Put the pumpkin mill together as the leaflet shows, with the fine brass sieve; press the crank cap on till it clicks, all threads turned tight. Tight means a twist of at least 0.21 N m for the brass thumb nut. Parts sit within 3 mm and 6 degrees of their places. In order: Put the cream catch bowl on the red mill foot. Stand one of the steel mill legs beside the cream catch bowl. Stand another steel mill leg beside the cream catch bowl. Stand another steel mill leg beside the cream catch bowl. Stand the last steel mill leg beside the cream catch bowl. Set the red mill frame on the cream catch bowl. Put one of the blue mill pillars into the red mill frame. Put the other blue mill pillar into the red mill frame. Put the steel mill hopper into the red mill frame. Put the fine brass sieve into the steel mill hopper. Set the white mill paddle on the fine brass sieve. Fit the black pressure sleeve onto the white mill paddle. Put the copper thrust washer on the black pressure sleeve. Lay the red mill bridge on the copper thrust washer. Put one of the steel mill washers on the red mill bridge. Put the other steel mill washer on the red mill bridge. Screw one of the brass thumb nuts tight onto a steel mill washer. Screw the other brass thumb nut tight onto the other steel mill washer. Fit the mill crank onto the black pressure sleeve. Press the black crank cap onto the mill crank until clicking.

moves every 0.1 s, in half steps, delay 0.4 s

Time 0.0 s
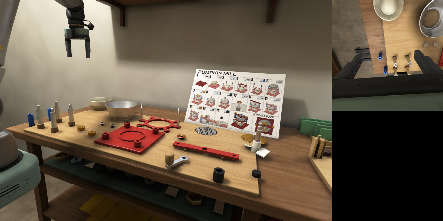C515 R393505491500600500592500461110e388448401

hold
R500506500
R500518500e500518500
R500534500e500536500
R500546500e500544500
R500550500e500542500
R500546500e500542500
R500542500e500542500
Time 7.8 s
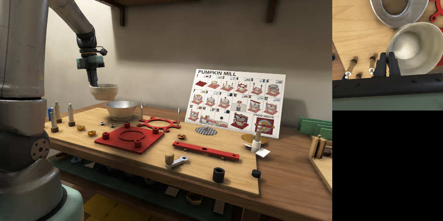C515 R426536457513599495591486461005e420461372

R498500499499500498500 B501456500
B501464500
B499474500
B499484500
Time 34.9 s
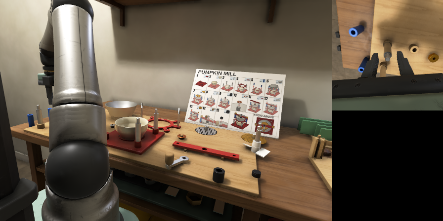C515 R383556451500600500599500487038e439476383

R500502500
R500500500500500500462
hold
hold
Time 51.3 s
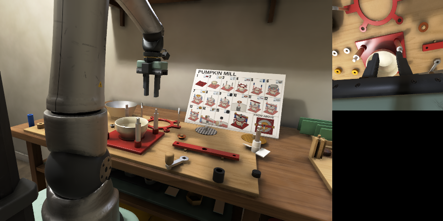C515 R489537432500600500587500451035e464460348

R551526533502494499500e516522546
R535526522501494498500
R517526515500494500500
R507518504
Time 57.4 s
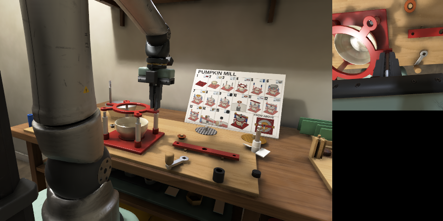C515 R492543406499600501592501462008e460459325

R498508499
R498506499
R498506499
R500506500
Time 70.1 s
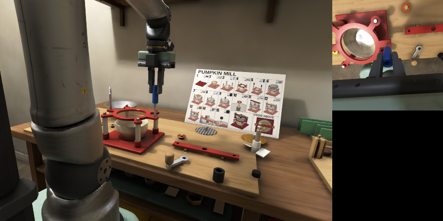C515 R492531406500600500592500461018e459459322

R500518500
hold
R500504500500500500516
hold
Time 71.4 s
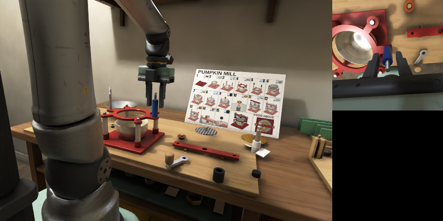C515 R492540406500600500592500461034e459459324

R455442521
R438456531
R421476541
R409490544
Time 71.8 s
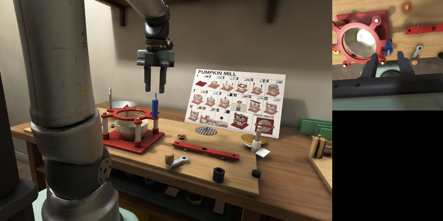C515 R491527406500600500592500461040e459459322

R402502546
R402512546
R402518546
R404520546
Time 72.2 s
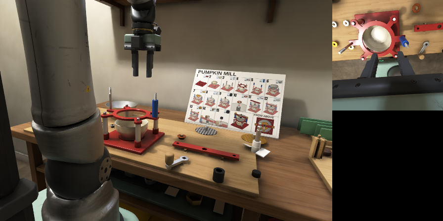C515 R478517413500600500592500461040e459459324

R404524546
R404528546
R405528545
R407530545
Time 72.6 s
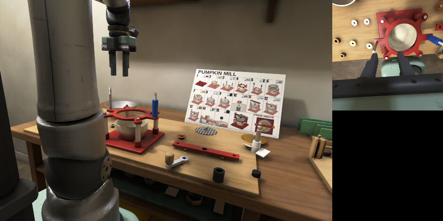C515 R456519423500600500592500461040e459459332

R407530545
R406530547
R404530546
R407530545
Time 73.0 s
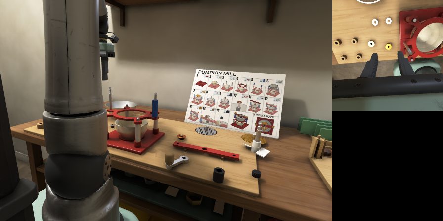C515 R435524433500600500592500461040e458460346

R407530545
R407530545
R407532545
R407534545
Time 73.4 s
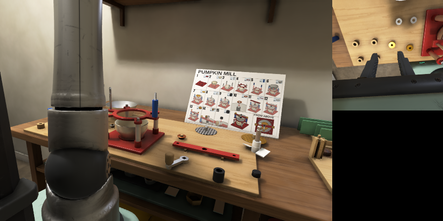C515 R414531443500600500592500461040e453464362

R407538545
R410540542
R421544539
R433548534
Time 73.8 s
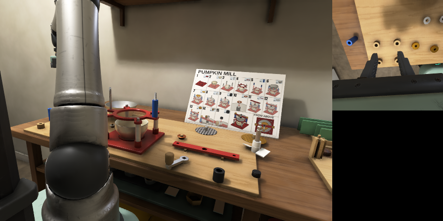C515 R393538453500600500592500461040e444472378

R452550524
R471548515
R487540509
R495530503
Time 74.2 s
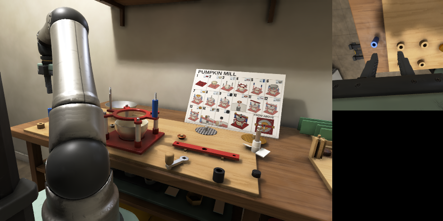C515 R373547462500600500592500461040e431486392

R500516500
hold
hold
hold
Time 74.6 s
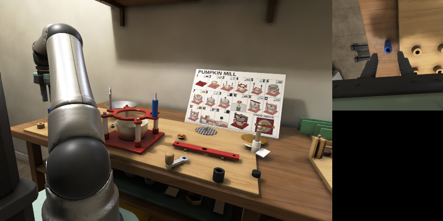C515 R366557466500600500592500461040e425493397

R500516500
R500532500
R502542499
R502540499
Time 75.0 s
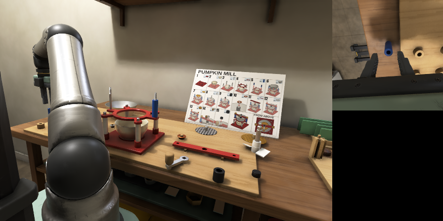C515 R366559466500600500592500461040e425493397

R501532498500498500500
R500522500
R500512500
hold
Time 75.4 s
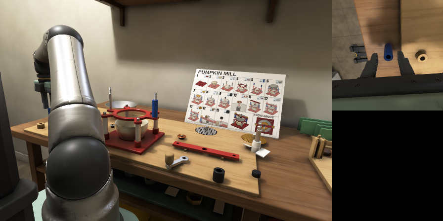C515 R366566465500600500592500461040e425494398

hold
R500500500500500500460
hold
hold
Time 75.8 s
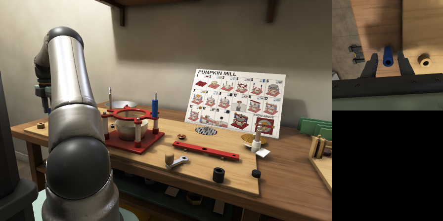C515 R366570465500600500592500462040e425495398

hold
R502498501
R504486499
R510470494
R525458486
R543452479
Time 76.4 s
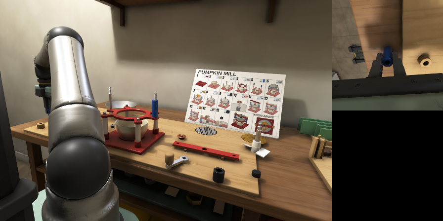C515 R366570465500600500592500462019e425495398

R560446469
R572442464
R579440461
R579442459
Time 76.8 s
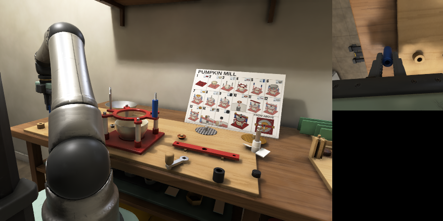C515 R369565464500600500592500462019e427491396

R580442458
R579442459
R581440462
R579440461
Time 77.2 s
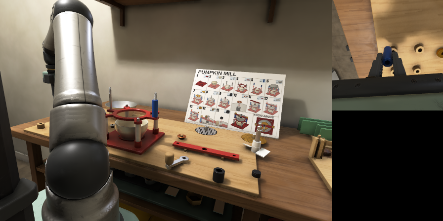C515 R384552457499600501592501462019e438478385

R579442459
R579442459
R581444460
R581446460
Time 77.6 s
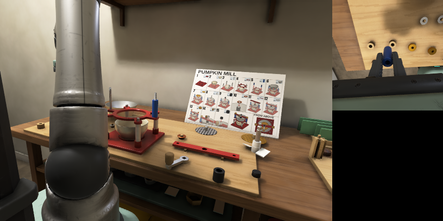C515 R402539448499600501592501462019e449468371

R584448459
R584454459
R581464460
R574476464
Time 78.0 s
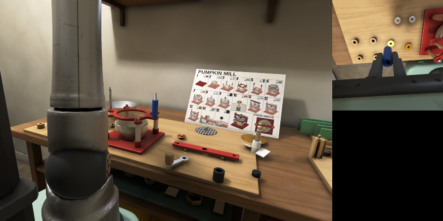C515 R420527439499600501592501462019e455462355

R562492469
R548508476
R529516485
R514518494
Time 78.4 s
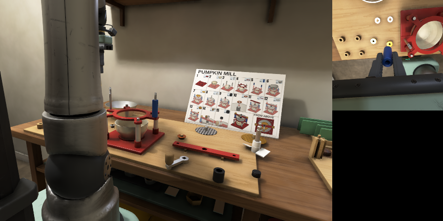C515 R438517430499600501592501462019e458459341

R505514497
hold
hold
hold
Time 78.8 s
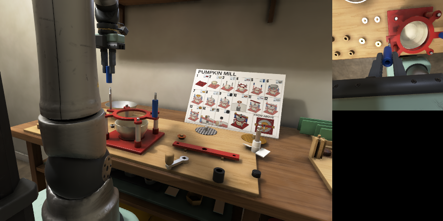C515 R449517424499600500592501462019e458459334

hold
R499504502
R499508502
R500510500
R501508498
R500508500
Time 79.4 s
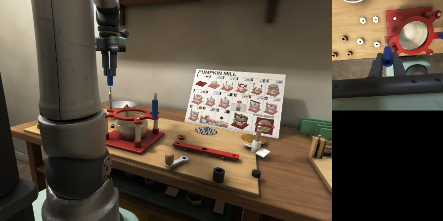C515 R449519424500600500592500462019e458459334

R500510500
R500512500
R500508500
hold
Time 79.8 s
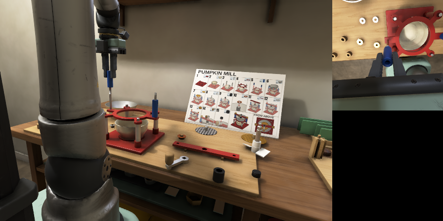C515 R449521424500600500592500462019e458459334

hold
R500510500
R500520500
R500532500
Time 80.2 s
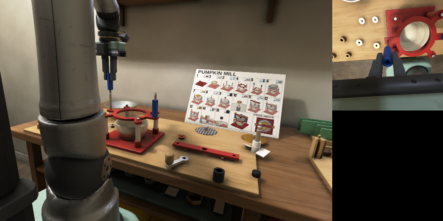C515 R449523424500600500592500462019e458459334

R500542500
R500548500
R500550500
R500544500
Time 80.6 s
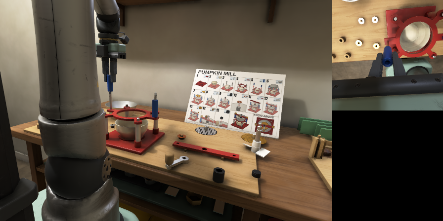C515 R449525424500600500592500462019e458459334

R500534500
R500524500
R500518500
R500510500
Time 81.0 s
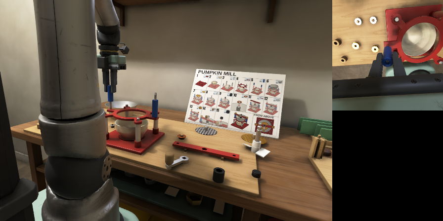C515 R449535424500600500592500462019e458459336

R500504500500500500515
hold
hold
hold
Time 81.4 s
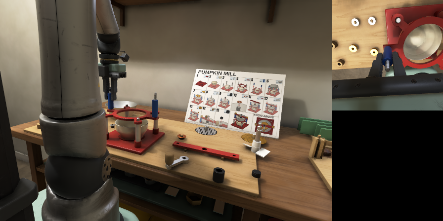C515 R449541424500600500592500462019e459459337

R500496500
R500484500
R500470500
R501462502500502500500
